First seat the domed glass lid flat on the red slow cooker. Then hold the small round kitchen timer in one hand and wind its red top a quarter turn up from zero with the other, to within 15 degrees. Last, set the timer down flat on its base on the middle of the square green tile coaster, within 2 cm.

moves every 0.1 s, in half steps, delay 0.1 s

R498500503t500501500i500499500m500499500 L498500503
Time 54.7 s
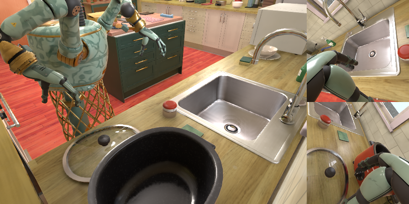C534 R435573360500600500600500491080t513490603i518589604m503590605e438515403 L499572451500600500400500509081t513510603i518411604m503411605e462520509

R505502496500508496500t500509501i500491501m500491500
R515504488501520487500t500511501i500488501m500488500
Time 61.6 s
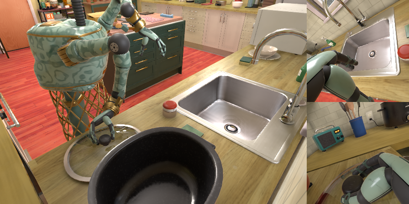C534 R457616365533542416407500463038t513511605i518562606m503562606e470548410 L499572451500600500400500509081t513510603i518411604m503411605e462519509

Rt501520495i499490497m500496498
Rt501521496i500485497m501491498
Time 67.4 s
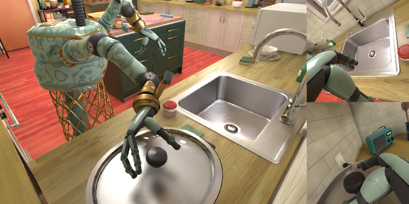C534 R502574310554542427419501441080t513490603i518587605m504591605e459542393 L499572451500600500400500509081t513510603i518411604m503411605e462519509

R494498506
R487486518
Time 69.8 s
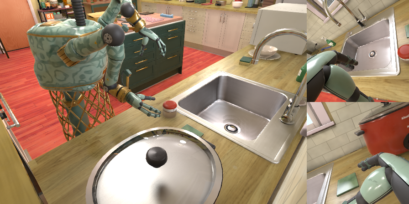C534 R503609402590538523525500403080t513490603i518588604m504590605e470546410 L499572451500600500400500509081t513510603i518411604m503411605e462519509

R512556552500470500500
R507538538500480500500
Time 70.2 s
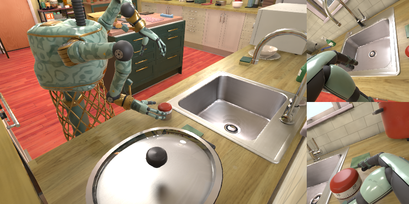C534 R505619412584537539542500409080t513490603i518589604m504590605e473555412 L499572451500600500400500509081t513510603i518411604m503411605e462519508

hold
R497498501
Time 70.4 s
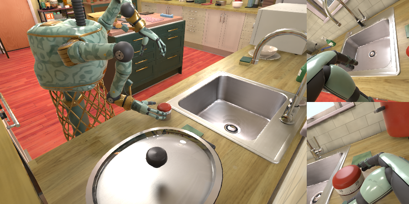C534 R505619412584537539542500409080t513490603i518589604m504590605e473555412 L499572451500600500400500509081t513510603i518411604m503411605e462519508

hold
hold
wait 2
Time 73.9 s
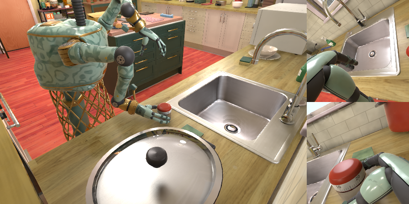C534 R510625412584537539542500409080t513490603i518589604m504590605e473560413 L499572451500600500400500509081t513510603i518411604m503411605e462519508

hold
hold
R501498503t500507502i500496501m500496500 L495506504500510493500t500497501i500503501m500503500
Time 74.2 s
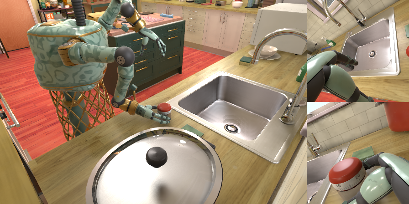C534 R510625412584537539542500409080t513490603i518589604m504590605e473560413 L499572451500600500400500509081t513510603i518411604m503411605e462519509

R503498502498500499500t500518502i500488501m500488500 L492512505500520488500t500495501i500505501m500505500
Ri500488500m500488500 L491516506502526485500m500505500
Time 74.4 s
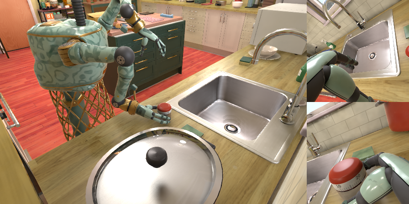C534 R510625412584537539542500409076t513496604i518583606m504586605e473560413 L498574451504600500401504516081t513508604i518414605m504413605e462519510

R498500503t500512500i500492499m500488500 L490518508503530483500t500496500i500503500m500501500
Rt500509499i500492499m500488500 L489518507502532482500t500491501i500504501m500502500
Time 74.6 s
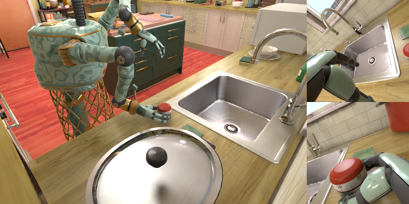C534 R510625412584537539542500409059t513505605i518576605m504578605e473560413 L498576452511599501404511528077t513505604i518416605m504415605e462518512

Rt499496500i500502500m500488500 L488518504502530482500t500499500i500501500m500503500
Rt500507500i500496500m500499500 L488518504502530482500t500492501i500505501m500504500
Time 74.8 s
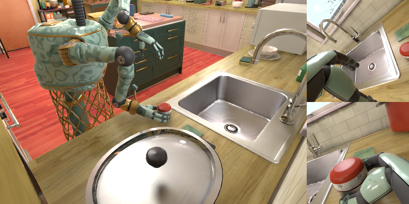C534 R510625412584537539542499409058t513504604i518575605m504574606e473560413 L497578452518598500409517539071t513501605i518418606m504416605e461517514

Rt501520498i500490500m500498499 L489518507502530482500t500503499i500500499m500501500
Rt502534495i500481499m500496499 L489520510503530483500
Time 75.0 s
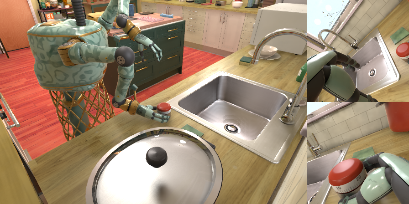C534 R510625412584537539542500409057t513505605i518574605m504575605e473560413 L496580453525597498416523549067t513499605i518420606m504418605e461517516

R498496503i500481499m500491499 L490520508503532483500t500504499
R495476511496496500500t502531494i499479498m500489499 L490518505502532482500t500502500
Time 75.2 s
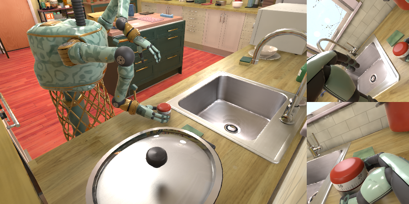C534 R510625412584538539542500409055t513507605i518575605m504576605e473560413 L496582453531595496424527560072t513503604i518419605m504418605e462518518

R491456522490490496500t502530494 L489518507502530482500i500499500
R487462532484484492500t504530494e506478528 L487518509502530482500
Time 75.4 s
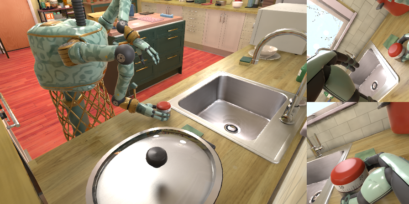C534 R510621414583538541545496411055t511507605i517574605m504576605e473556414 L495584453537593492434532568073t513503604i518418605m504418605e464519520

R485476535478480491500 L487518509502530482500
R485486535475476491500 L490518508502530482500
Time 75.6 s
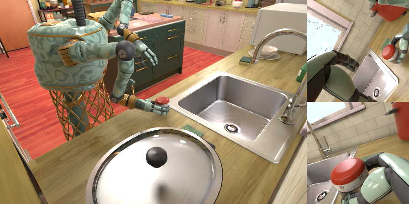C534 R508618418581539544552487415055t512507605i517574605m504576605e474556418 L494586454542590488445535576073t513504604i518418605m504418605e466521522

R486492534476476492500 L491518506503530483500
R489494533478476491500 L491520506503530483500
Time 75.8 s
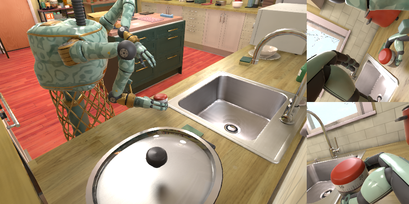C534 R507617422578541547559478422055t512507605i517574605m504576605e475557421 L493588455546587484456538582073t513504604i518418605m504418605e469523524

R489494533476476490500 L490520505502532482500
R486492534475478491500 L489518507502532482500
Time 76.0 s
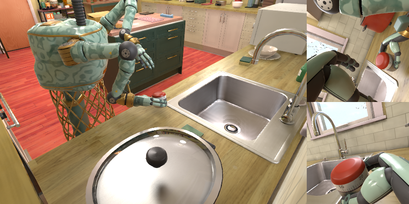C534 R506617425575543551565469430055t512507605i517574605m504576605e475559424 L493590455549584479469539587073t513503604i518418605m504418605e471527527

R485492535475478491500 L490518508502530482500
R487492536475476491500 L490518508502530482500
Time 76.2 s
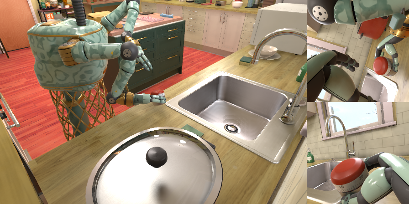C534 R504616429572546552569460439055t512507605i517574605m504576605e476560427 L492592455552581474483540590073t513503604i518418605m504418605e473530530

R488492535475476491500e499502509 L490518508502530482500
R486494534476476492500e499494483 L490520508502530482500
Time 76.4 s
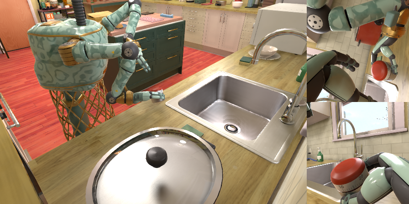C534 R503616433568549554573453451055t512507605i517574605m504576605e476560429 L491594456554578468496540591073t513503604i518418605m504418605e475533533

R487494532476476492500e498492477 L491520506503532481500
R487492532476476490500e499490490 L492518505503532481500
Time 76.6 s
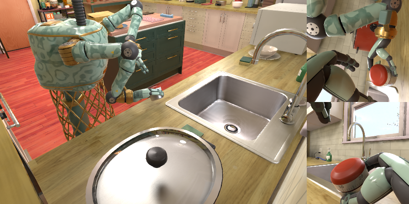C534 R502615437565552556575447462055t512507605i517574605m504576605e476560426 L491596456556574462510539591073t513503604i518418605m504418605e476537536

R487490532476476490500e499490502 L490518505503530483500
R486492534476476492500e498490511 L490518508503530483500
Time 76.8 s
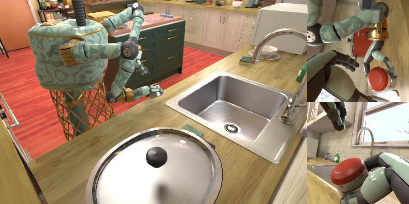C534 R501615440562554557576440474055t512507605i517574605m504575605e476559426 L490598456556571456523537590073t513503604i518418605m504418605e477541539

R486492534476478492500e499486513 L491518506502530482500
R489492529481482493500e498486503 L491516506501528484500
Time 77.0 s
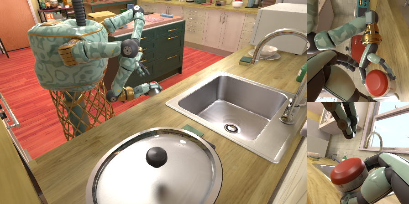C534 R499614444559558557576436487055t513507605i517574605m504575605e476557428 L489600457555567450536534587073t513503604i518418605m504418605e477545543

R492494521486486496500e498486496 L492514505501524487500
R494496510492492497500e498492499 L494508501
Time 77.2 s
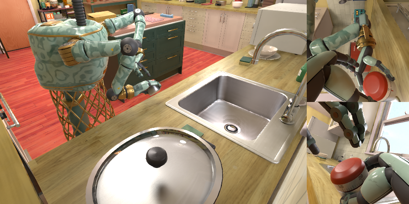C534 R498614446556560556575435495055t513507605i517574605m504575605e475556428 L489602458553564445546532583073t513503604i518418605m504418605e477550546

Re499498502 L496502500501504498500
hold
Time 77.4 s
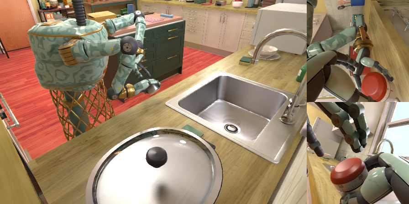C534 R498614447556561556575434496055t513507605i517574605m504575605e475556428 L489602458553564445548531582073t513503604i518418605m504418605e477550546

hold
hold
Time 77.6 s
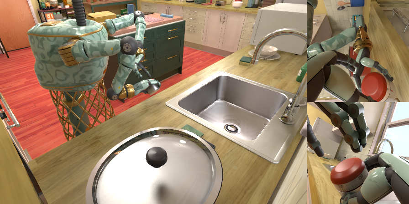C534 R498614447556560557575434496055t513507605i517574605m504575605e475556428 L489602457553564445548531582073t513503604i518418605m504418605e477550546

hold
R496500500 L494500501
L493500500
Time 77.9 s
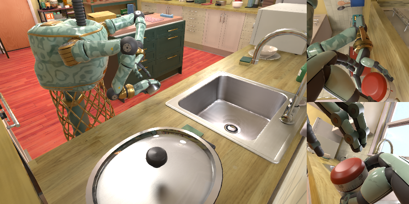C534 R498614447556561557575434496055t513507605i517574605m504575605e475556428 L489602458553564445548531582073t513503604i518418605m504418605e477550546

hold
hold
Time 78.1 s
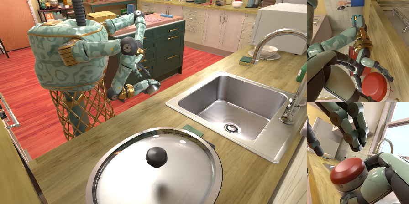C534 R498614447556561557575434496055t513507605i517574605m504575605e475556428 L488602458553564445548531582073t513503604i518418605m504418605e477550546

hold
L507512485503498499500
L518526471
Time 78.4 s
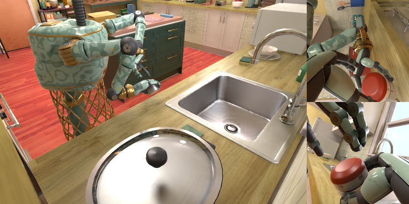C534 R498614447556561557575434496055t513507605i517574605m504575605e475556428 L489602457553564445548531582073t513503604i518418605m504418605e478550544

L521528471
L518524478500498500500
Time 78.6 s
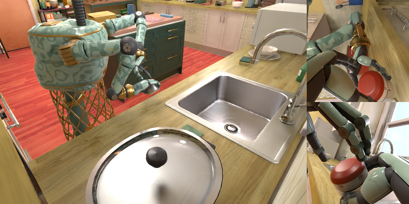C534 R498614447556561556575434496055t513507605i517574605m504575605e475556428 L491606454553565446547530583073t513503604i518418605m504418605e480553541

L509514489
L499504497
